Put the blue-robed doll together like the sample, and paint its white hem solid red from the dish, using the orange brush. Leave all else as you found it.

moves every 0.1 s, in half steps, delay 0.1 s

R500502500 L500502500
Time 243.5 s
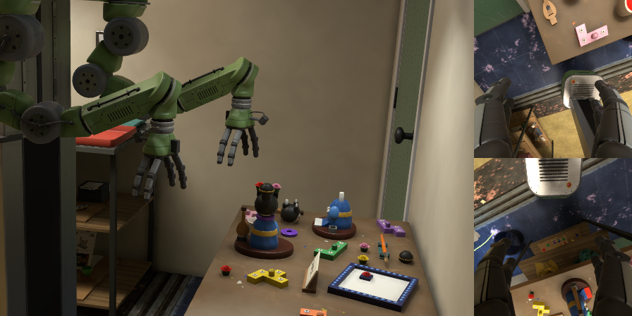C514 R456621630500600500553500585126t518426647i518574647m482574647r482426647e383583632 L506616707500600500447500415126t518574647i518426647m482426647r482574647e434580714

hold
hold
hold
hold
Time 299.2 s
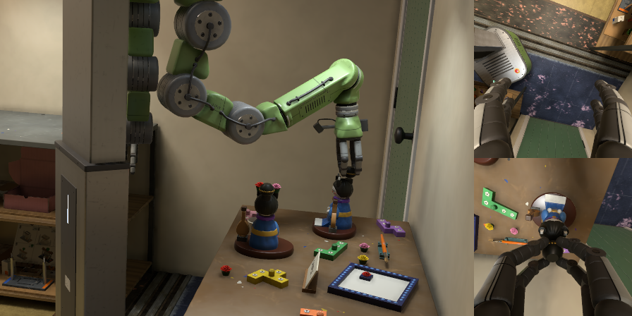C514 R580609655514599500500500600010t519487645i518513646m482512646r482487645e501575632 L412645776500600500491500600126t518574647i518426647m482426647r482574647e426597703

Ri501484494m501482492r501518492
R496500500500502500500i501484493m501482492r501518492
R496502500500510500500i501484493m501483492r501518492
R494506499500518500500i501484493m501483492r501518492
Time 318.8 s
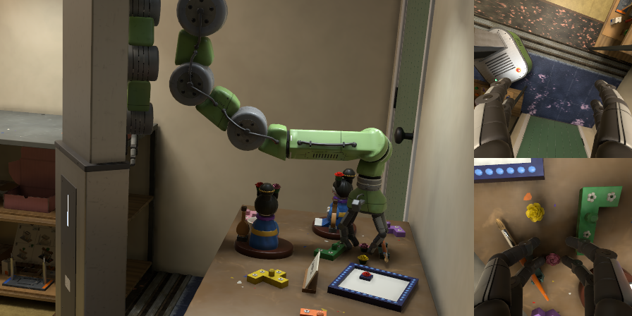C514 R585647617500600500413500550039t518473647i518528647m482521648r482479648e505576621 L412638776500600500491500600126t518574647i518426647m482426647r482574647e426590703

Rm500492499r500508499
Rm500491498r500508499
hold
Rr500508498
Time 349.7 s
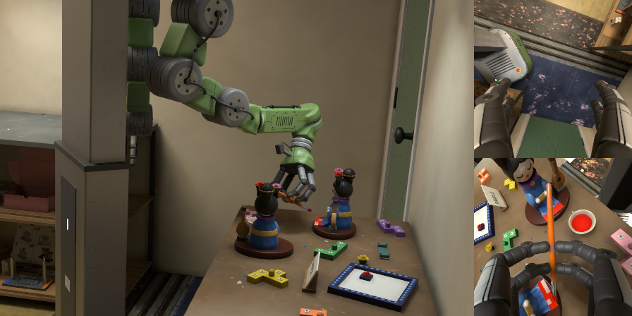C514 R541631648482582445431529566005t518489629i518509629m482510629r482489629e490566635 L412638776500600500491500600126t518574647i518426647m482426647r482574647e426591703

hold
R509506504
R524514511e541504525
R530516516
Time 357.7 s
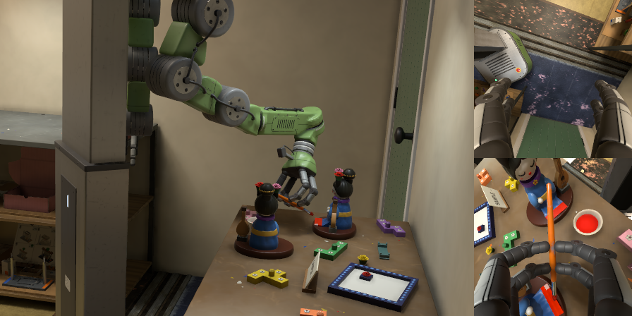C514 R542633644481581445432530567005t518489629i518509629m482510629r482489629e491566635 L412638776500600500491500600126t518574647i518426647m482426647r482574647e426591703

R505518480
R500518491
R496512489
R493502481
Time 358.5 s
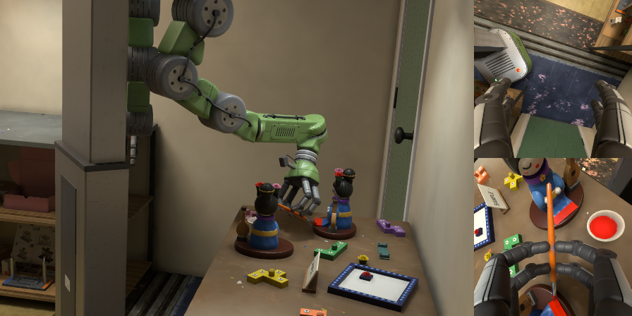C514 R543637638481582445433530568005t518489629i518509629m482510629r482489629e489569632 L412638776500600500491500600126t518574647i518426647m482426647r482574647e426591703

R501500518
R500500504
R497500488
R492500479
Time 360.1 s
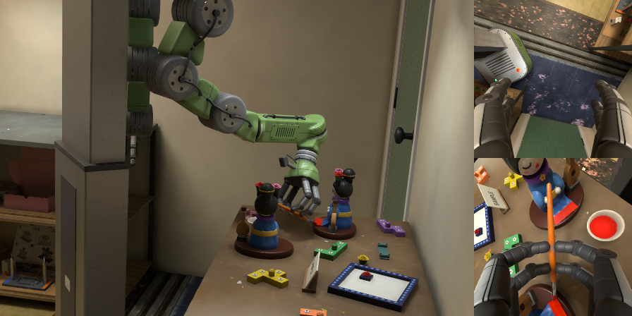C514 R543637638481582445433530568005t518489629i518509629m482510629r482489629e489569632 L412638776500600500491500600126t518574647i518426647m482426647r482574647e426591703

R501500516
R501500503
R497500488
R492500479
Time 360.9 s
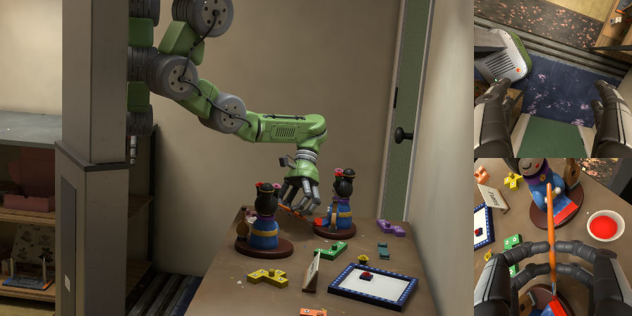C514 R543637638481582445433530568005t518489629i518509629m482510629r482489629e489569632 L412638776500600500491500600126t518574647i518426647m482426647r482574647e426591703

R501500516
R502498505
R496490500
R491480505
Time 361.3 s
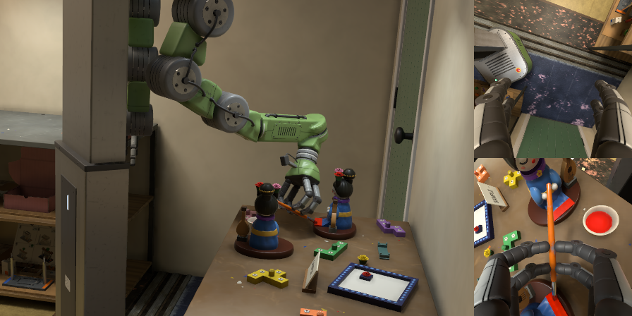C514 R544637641481581445433530568005t518489629i518509629m482510629r482489629e490569633 L413638776500600500491500600126t518574647i518426647m482426647r482574647e426591703

R485480517
R484482530
R483484536
R485486533e521482521 Le500500491
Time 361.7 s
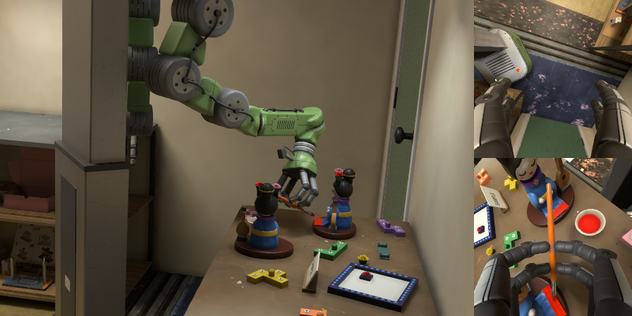C514 R542633645481582445433530568005t518489629i518509629m482510629r482489629e490567634 L412638776500600500491500600126t518574647i518426647m482426647r482574647e426591703

R489492519
hold
hold
R496500500
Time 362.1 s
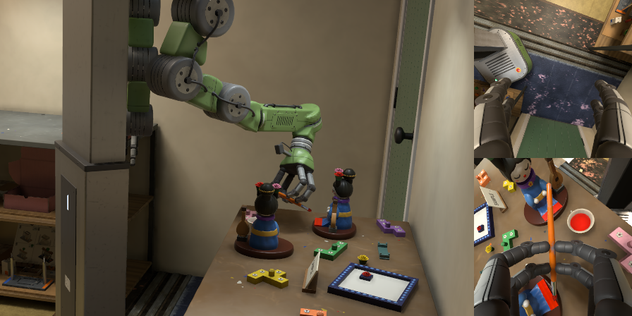C514 R541631649481581445433530568005t518489629i518509629m482510629r482489629e491564636 L413638776500600500491500600126t518574647i518426647m482426647r482574647e426591703

R496500498500502500500
R498500479503512499500
R501500454505526498500e512498483 Le500502491
R502500428510544493500e509502471
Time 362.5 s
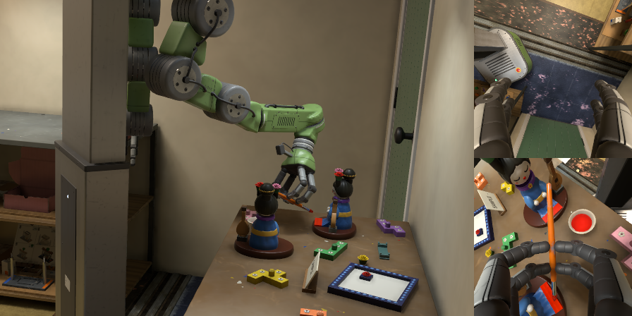C514 R541631646478582448437529572005t518489629i518509629m482510629r482489629e491564635 L413638776500600500491500600126t518574647i518426647m482426647r482574647e426591703

R503500411513562491500e507508466
R505500408514574489500
R509502409512582483500
R519504416509586480500
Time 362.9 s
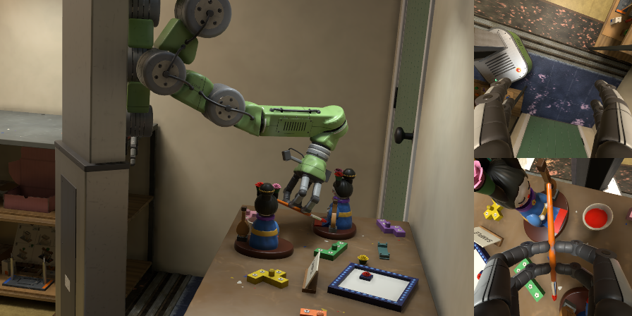C514 R543632628464589471481523595005t518489629i518509629m482510629r482489629e489564627 L412638776500600500491500600126t518574647i518426647m482426647r482574647e426592703

R530504426507588479500
R548506443504588478500
R561508458499590478500
R569508474496590476500
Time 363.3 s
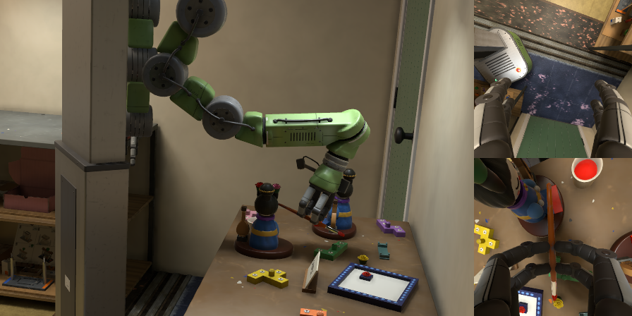C514 R552633614469595500548516586005t518489629i518509629m482510629r482489629e490571621 L412638776500600500491500600126t518574647i518426647m482426647r482574647e426592703

R572508491493590477500e549536485 Le500496491
R577508505488590477500e550530492 Le500494491
R583510516485590480500e554526498 Le501494489
R590512524484586482500e566520504 Le501494489
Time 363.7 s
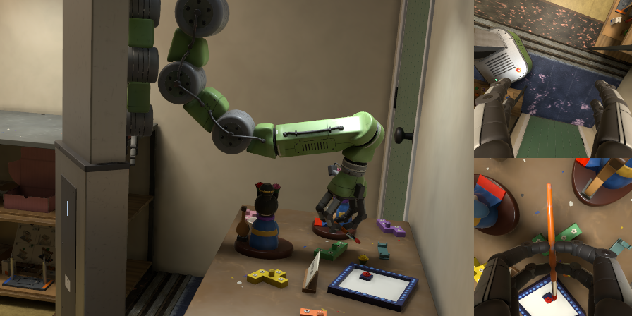C514 R569635612488599508593509535005t518489629i518509629m482510629r482489629e497579619 L412638776500600500491500600126t518574647i518426647m482426647r482574647e426592703

R595512528483578485500
R594514526487556490500
R588514525492532494500
R567516517495514496500
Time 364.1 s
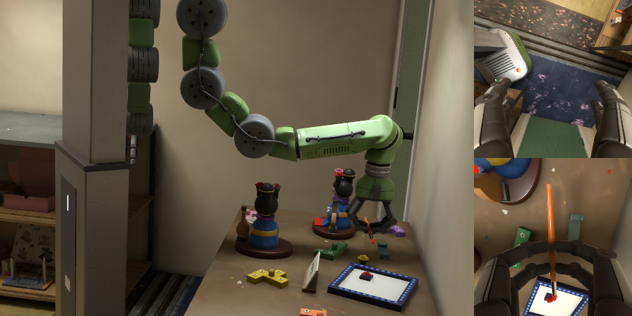C514 R591639617498600502599502485005t518489629i518509629m482510629r482489629e510581620 L413638776500600500491500600126t518574647i518426647m482426647r482574647e426591703

R542514510
R517508506
hold
hold
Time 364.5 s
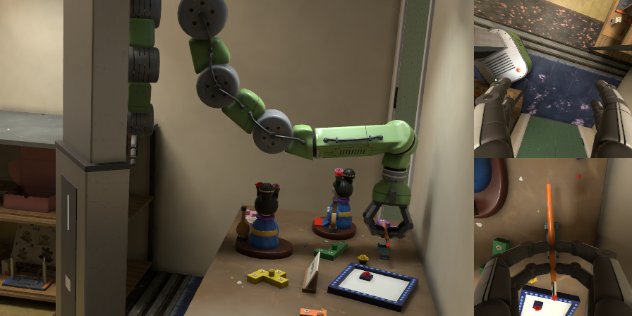C514 R600641618499600500598501481005t518489629i518509629m482510629r482489629e520577621 L413638776500600500491500600126t518574647i518426647m482426647r482574647e426591703

hold
hold
hold
R496500500
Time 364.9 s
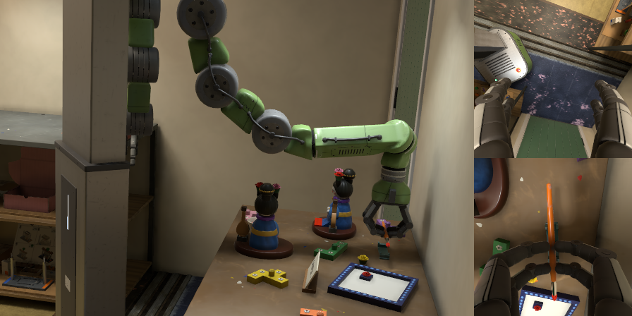C514 R600641619499600500598501482005t518489629i518509629m482510629r482489629e520577621 L412638776500600500491500600126t518574647i518426647m482426647r482574647e426591703

R496500500
hold
hold
R495512502
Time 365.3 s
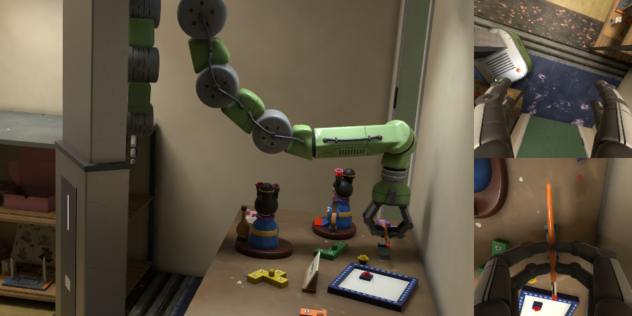C514 R600642619499600500598501482005t518489629i518509629m482510629r482489629e520577621 L412638776500600500491500600126t518574647i518426647m482426647r482574647e426591703

R493524501499500497500
R493528501
R493526501i500485490m500485490r500515493
R496520500
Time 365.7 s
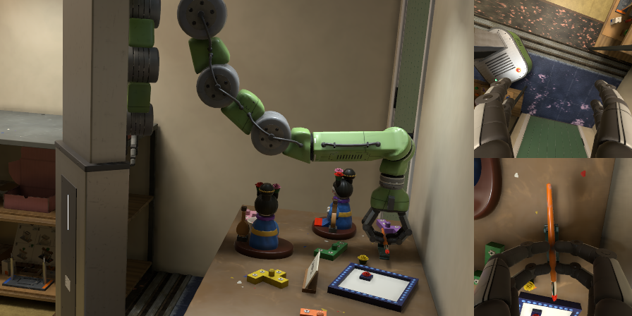C514 R600646619500600500598500482005t518489629i518509629m482510629r482489629e519578621 L413638776500600500491500600126t518574647i518426647m482426647r482574647e426591703

R494516499
R494510499
R496506500
hold
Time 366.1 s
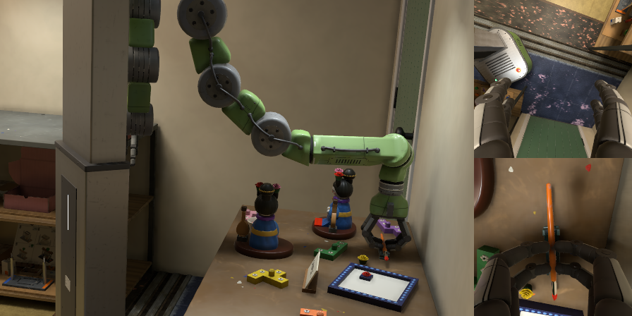C514 R600650619500600500598500482005t518489629i518509629m482510629r482489630e519579621 L413638776500600500491500600126t518574647i518426647m482426647r482574647e426591703

hold
R493498501
hold
Rt500506496i500489493m500488492r500511494
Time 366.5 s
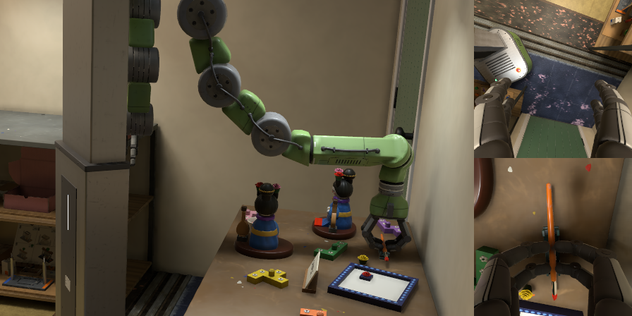C514 R600650619500600500598500482005t518489629i518509629m482510629r482489630e519579621 L413638776500600500491500600126t518574647i518426647m482426647r482574647e426591703

Rt500502499i500496498m500496498r500504499
R496496500t500499500i500501500m500501500r500500501
Rm500501500r500499500
R496496500t500498500i500502500m500502500r500498500
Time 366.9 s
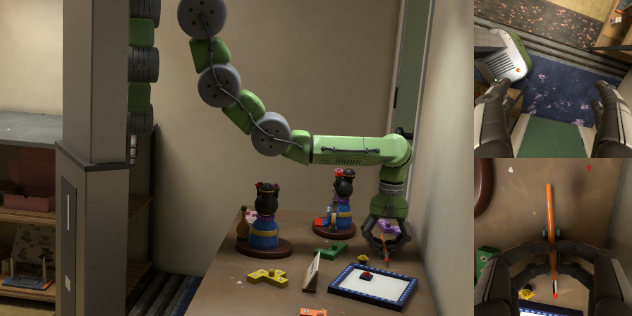C514 R600650619500600500598499482006t518488630i518510630m482511630r482489631e519579621 L412638776500600500491500600126t518574647i518426647m482426647r482574647e426591703

Rt500497500i500503500m500502500r500497500
R496492500t500494500i500507500m500506500r500494500
R493478501t500489502i500512501m500511501r500489500
R491462500t500487502i500514501m500513501r500487500
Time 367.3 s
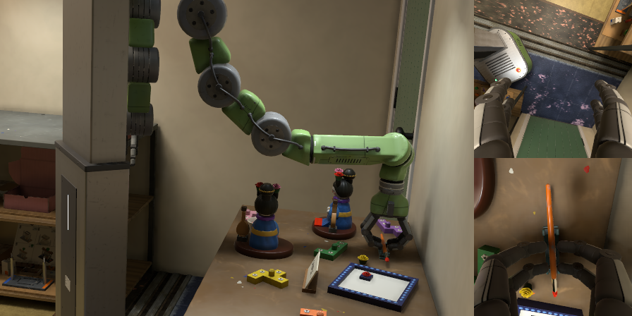C514 R600649619501600500598499482016t518483630i518515630m482515630r482484630e519579621 L413638776500600500491500600126t518574647i518426647m482426647r482574647e426591703

R478452501r500490500
R462444500m500506500
R442438502t500499500
R427434502t500500499
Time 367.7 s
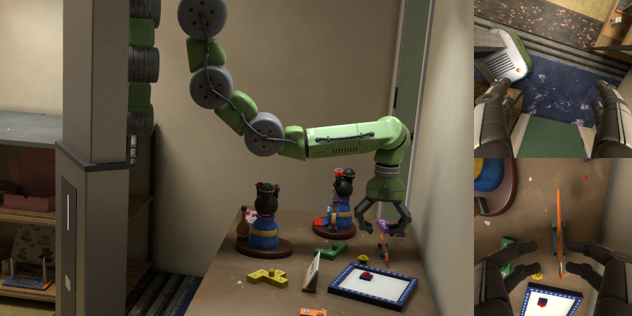C514 R595638619501600500598499482040t518472632i518527631m482527631r482473630e515579621 L413638776500600500491500600126t518574647i518426647m482426647r482574647e426591703

R420436501
R424440503
R436452501
R451466502
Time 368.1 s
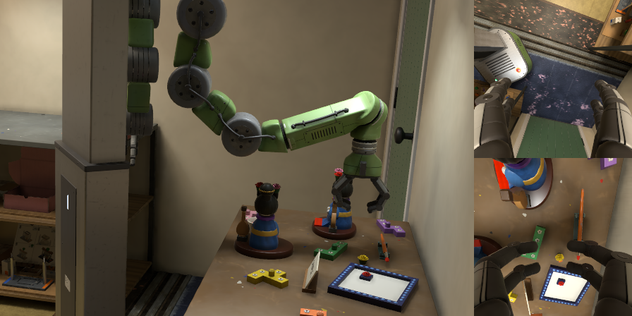C514 R579624619502600500598498482040t518472631i518527631m482528631r482473630e502580621 L412638776500600500491500600126t518574647i518426647m482426647r482574647e426591703

R471482502
hold
hold
hold
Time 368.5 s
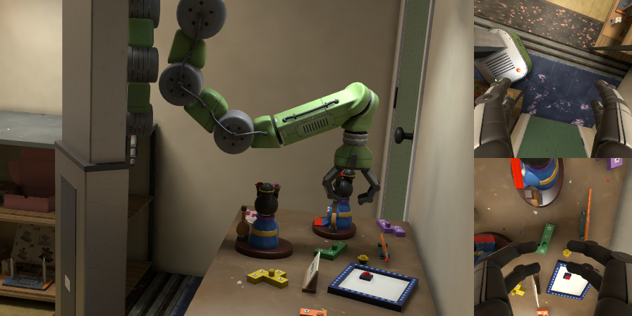C514 R575620619501600500598499482040t518472631i518527631m482528631r482473630e497579622 L412638776500600500491500600126t518574647i518426647m482426647r482574647e426591703

hold
hold
hold
R493498501
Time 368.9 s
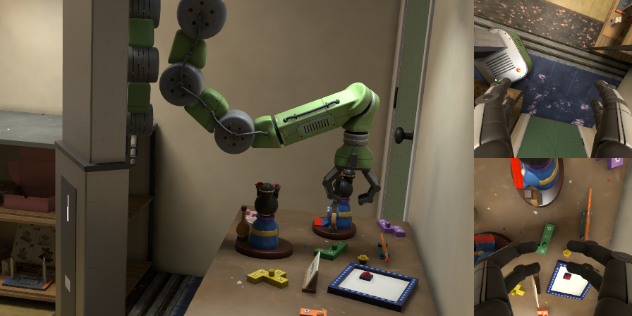C514 R575621619501600500598499482040t518472631i518527631m482528631r482473630e497579622 L412638776500600500491500600126t518574647i518426647m482426647r482574647e426591703

hold
hold
R496500500
hold
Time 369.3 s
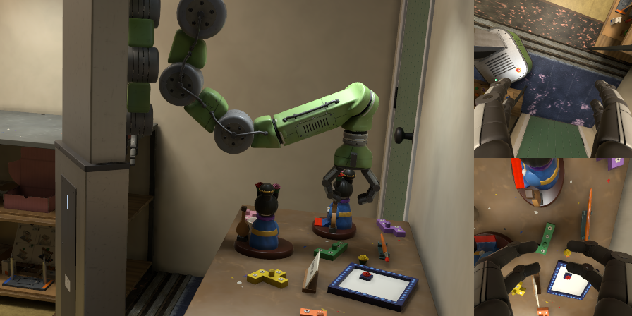C514 R575620619500600500598500482040t518472631i518527631m482528631r482473630e497579622 L412638776500600500491500600126t518574647i518426647m482426647r482574647e426591703

hold
hold
hold
hold
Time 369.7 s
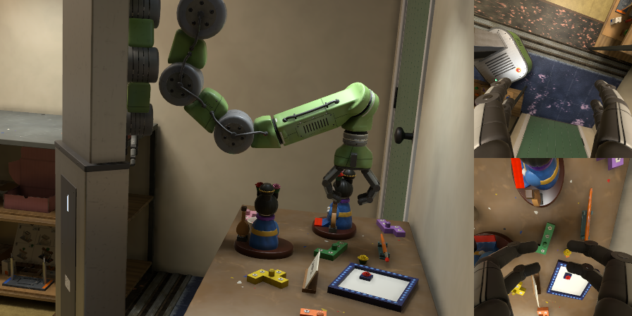C514 R575620619500600500598500482040t518472631i518527631m482528631r482473630e497579622 L412638776500600500491500600126t518574647i518426647m482426647r482574647e426591703

hold
hold
hold
hold
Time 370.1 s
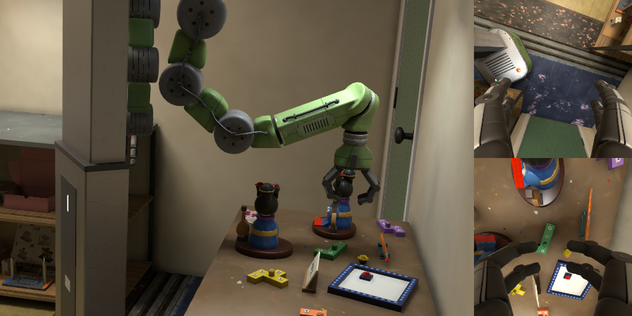C514 R575620619500600500598500482040t518472631i518527631m482528631r482473630e497579622 L412638776500600500491500600126t518574647i518426647m482426647r482574647e426591703

hold
hold
hold
hold
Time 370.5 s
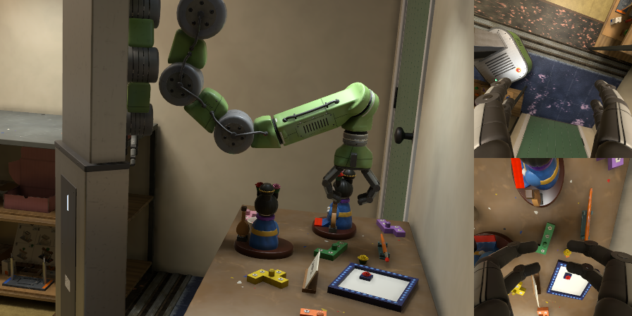C514 R575620619500600500598500482040t518472631i518527631m482528631r482473630e497579622 L412638776500600500491500600126t518574647i518426647m482426647r482574647e426591703

done
